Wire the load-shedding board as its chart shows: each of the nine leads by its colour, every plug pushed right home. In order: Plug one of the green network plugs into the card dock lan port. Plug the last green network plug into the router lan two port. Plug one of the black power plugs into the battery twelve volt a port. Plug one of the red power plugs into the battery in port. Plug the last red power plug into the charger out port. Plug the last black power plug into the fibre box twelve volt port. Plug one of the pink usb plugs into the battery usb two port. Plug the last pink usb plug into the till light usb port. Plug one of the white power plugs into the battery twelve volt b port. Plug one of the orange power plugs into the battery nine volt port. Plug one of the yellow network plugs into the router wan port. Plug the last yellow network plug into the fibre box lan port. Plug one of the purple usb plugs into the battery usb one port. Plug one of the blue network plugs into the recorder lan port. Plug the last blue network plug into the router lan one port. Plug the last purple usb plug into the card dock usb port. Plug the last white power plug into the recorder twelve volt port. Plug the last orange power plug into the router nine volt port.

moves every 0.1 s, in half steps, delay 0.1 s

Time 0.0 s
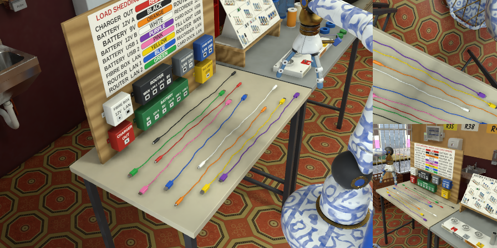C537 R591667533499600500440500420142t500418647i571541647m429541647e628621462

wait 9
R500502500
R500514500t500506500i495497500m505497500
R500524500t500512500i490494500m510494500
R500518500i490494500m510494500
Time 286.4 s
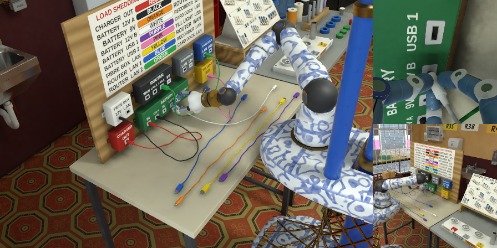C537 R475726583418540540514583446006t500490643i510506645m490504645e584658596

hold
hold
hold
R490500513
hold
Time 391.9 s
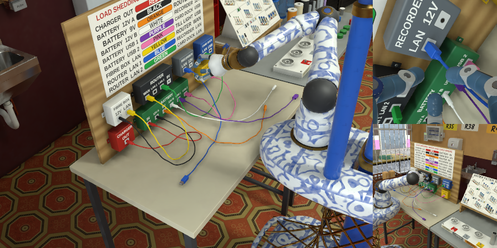C537 R502692592431551551541586469028t500478647i519511647m481511647e621645590

R505500401472494458500e452434471
R499510393475488463500
R494518392479482469500
R488524390481476473500
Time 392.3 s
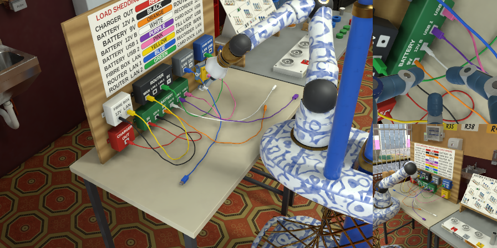C537 R504694570447577535565563458028t500478647i519511647m481511647e611629583

R484528389485470476500e425504506
R481532390490462480500e421512508
R479534393492456481500e421518508
R477532399494452485500e422526506
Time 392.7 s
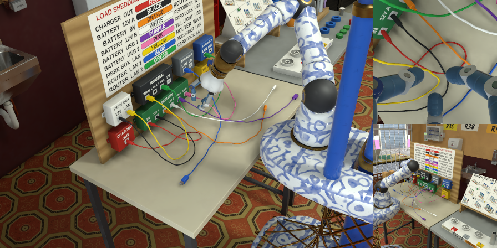C537 R501700545455588516583548471028t500478647i519511647m481511647e595628583

R478530407495448486500e425532506
R477530415497444488500e426536504
R478528420499444489500e426538501
R479526426500444490500e428540498
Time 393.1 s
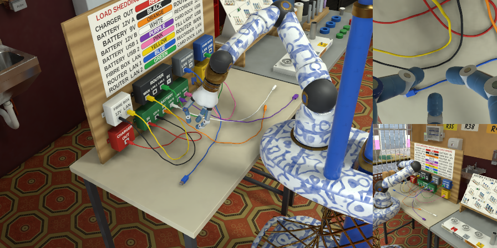C537 R496707525463593498593537506028t500478647i519511647m481511647e578634583

R478528433502444491500e432540493
R480528437502444494500e433542489
R483528444502448494500
R485530451502450494500
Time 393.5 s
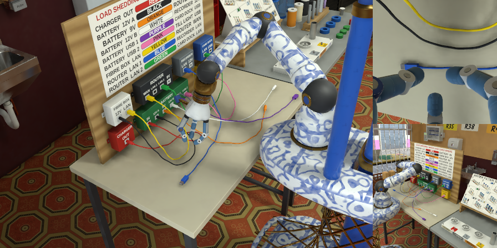C537 R492713510473595486584531544028t500478647i519511647m481511647e562643581

R486530456504456495500
R489528461502464497500
R491528466502468497500
R492528468503472500500
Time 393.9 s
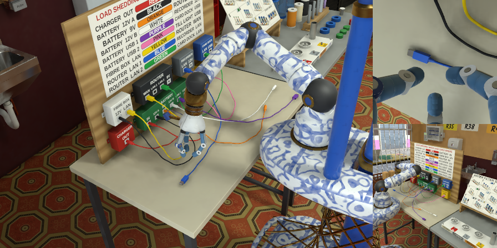C537 R489720500483597481567526569028t500478647i519511647m481511647e550649577

R492524471503478500500e467524480
R493522472501480498500
R496518479501484498500
R498512486503490500500
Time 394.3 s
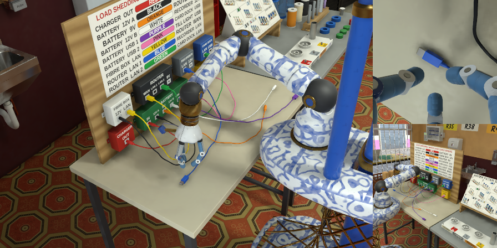C537 R488726494488597480554523581028t500478647i519511647m481511647e543655573

hold
hold
hold
hold
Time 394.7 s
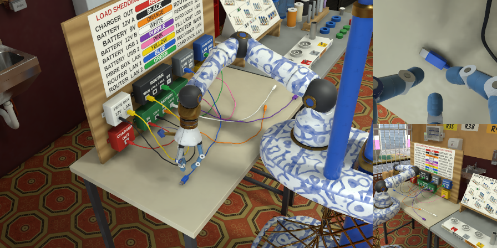C537 R487727493488597481552522582028t500478647i519511647m481511647e541655571

R500500500t500503500i497498500m502498500
R500504500t500504499i495497498m505497498
R498506499t500513495i484491492m516490492
R497508500t500503499i496497498m505497498
R497510500t500509496i489494494m511494494
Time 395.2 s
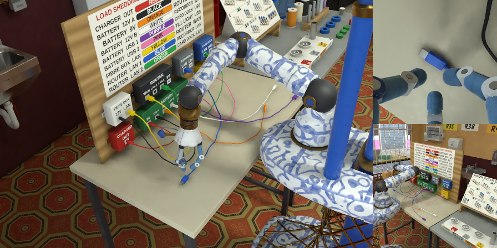C537 R487728492488597481552522582017t500483645i514508645m486508645e541656571

R497510500t500494503i508504504m492505504
R498508499i507504504
R498510499
R498510499
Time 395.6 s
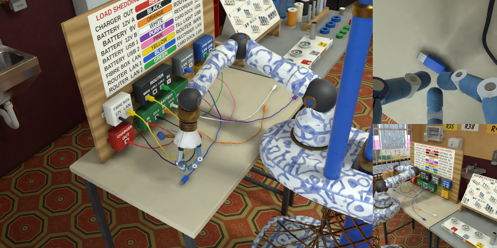C537 R487730493488597481552522582014t500484645i513507644m488507644e540657571

R497510500
R497510500499498502500
R498510499
R500508500500500500500
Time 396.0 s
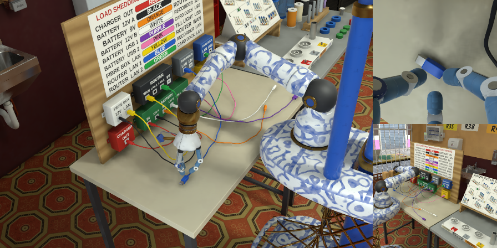C537 R486732492488597481552523583021t500481647i516509646m484509646e540658571

R497508500
R497510500
R498510499
R500508500
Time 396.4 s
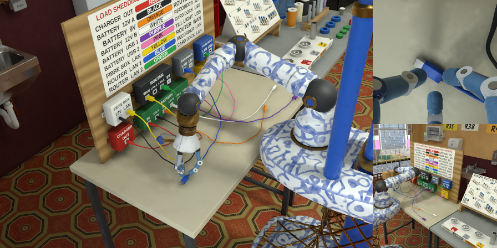C537 R486734492488597481552523583021t500481647i516509646m484509646e539659570

R500508500
R500508500
R500506500
R503506500
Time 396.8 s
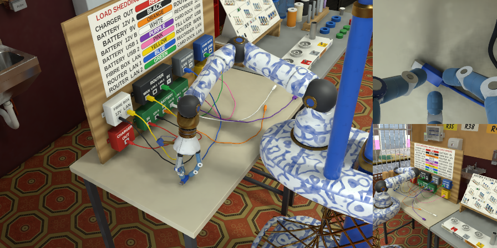C537 R485736492488597481552523583021t500481647i516509646m484509646e539660570

R503506500
hold
R501504498e499510502
R501504498
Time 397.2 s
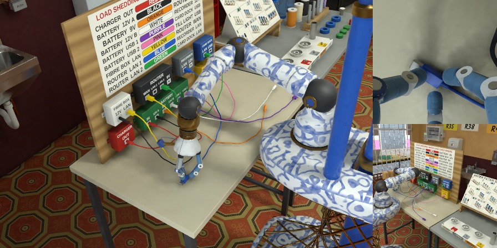C537 R486737492488597481552523583021t500481647i516509646m484509646e539660570

R501504498
R503504500
R500500500
hold
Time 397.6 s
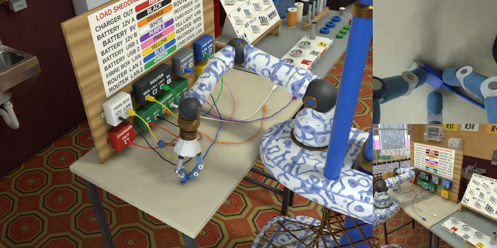C537 R486738492488597480551523583021t500481646i516509646m484509646e539662570

hold
hold
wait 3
R500500497t500499500
R498502493497500500500
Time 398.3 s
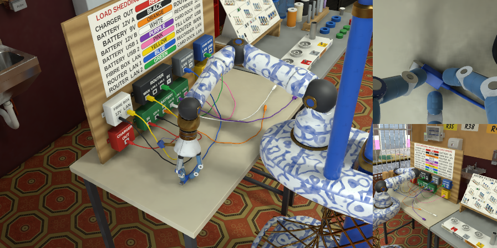C537 R486738492488597481552523583021t500481647i516509646m484509646e539662570

R498504493496500502500
R498504496495500504500
R498504496495500504500
R495506496495500504500
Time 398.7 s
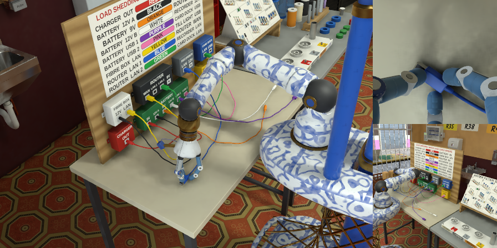C537 R485739491487597478551526582022t500481646i516509646m484509646e539663571

hold
R500504497t500500501
hold
R498502499
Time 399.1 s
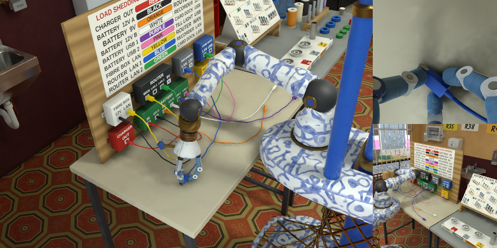C537 R485739490485596476551529581021t500482646i516509646m484509646e539664572

hold
R500504500500500500500t500502500i498499500m502499500
R498504499t500504500i496498500m503498500
R498504496t500499500m504498500
R498504496497500500500i495498500m504498500
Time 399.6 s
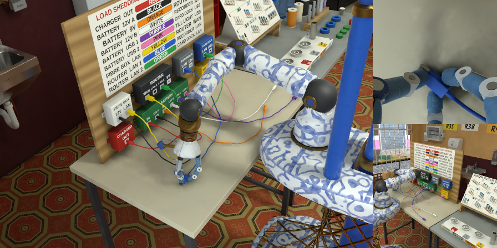C537 R485739490485596475550529581017t500484646i515508647m485508646e539664572

R500504500495500504500t500499500i499499499m500501500
R500502500490500507500t500504499i494497497m505497497
R500502500486500509500t500506498i493497496m507497496
R500500503483500509500
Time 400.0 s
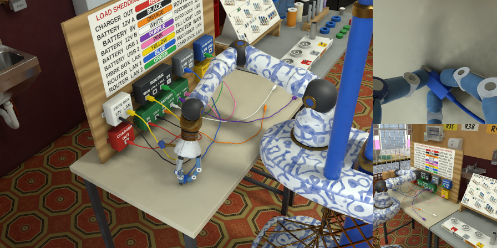C537 R484739489481593470549536579015t500485646i514508646m486507646e541665574

R502496504486500509500i492496496m507496496
R502490501491500506500t500504499i491496496m509496496
R500486500i489495495m510496495
R500480500t500504499m511496495
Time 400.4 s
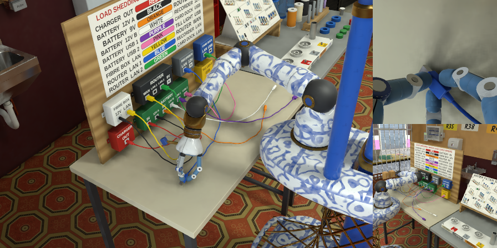C537 R485738489477589462547545576012t500488645i513506646m487506645e546668579

R500476500t500504498i488496494m512496494
R500484500e502498501
hold
Rt500501500i490498496m510498496
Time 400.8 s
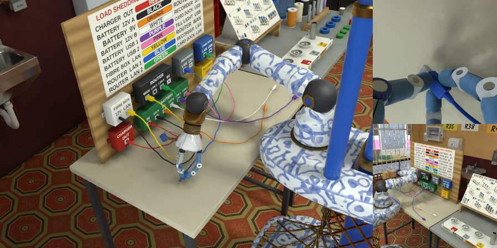C537 R485734489477589461547545576010t500489644i513506646m487506645e546667579

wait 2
Ri489498495m511498495
hold
R502498501t500502499i488497494m512498495
R504488501500506500500t500503498i486496493m513497493
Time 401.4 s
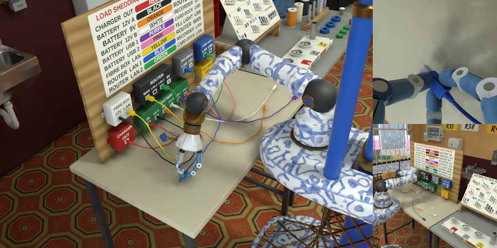C537 R484734489477589461547545576011t500489645i513506646m487506646e546667579

R508476503500514500500m514497493
R512456507502526501500
R519438512502538501500t500502499e526442505
R525432519500546500500t500503499i484496492m516496492e535438507
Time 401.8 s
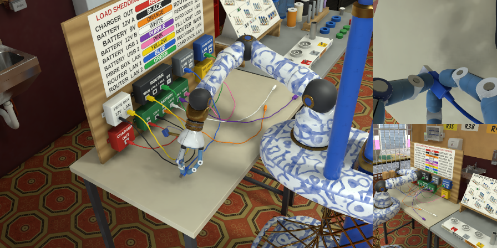C537 R486729490472589465555545570010t500490644i513506646m487507645e549661580

R527432528500548500500t500504498i482495490m517495491e541436506
R528436536499550502500t500506497i480494489m519494490
R526442545499550502500
R524450554499550502500t500505498m519495489
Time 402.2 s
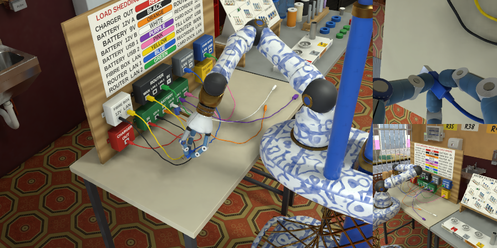C537 R491714497459588477576547546009t500490644i513506646m487506645e558647581

R521454561498550503500t500503498m520495489
R516458571498552506500t500503499i479495489e562462507
R509462577500552507500i479495488e558468504
R499466580500552510500e551468499
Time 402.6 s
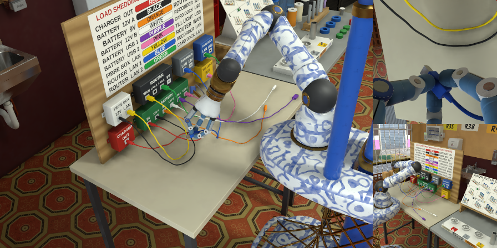C537 R496703510450586493585551513009t500491643i513506646m488506645e572637582

R491468584502554514500t500502499e545470494
R481474584502552517500i479495489
R471478584504550518500m520496490
R461486584507544518500m520496489
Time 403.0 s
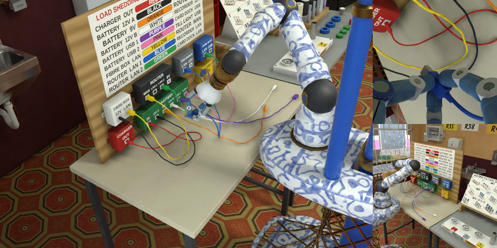C537 R494696529442581514578559480009t500491643i513506646m487506645e582631582

R451492581508538516500e481490488
R443498575507532513500t500501499i479496488e467500490
R438504568509526512500e459506491
R443508555508518509500t500501500e460510492
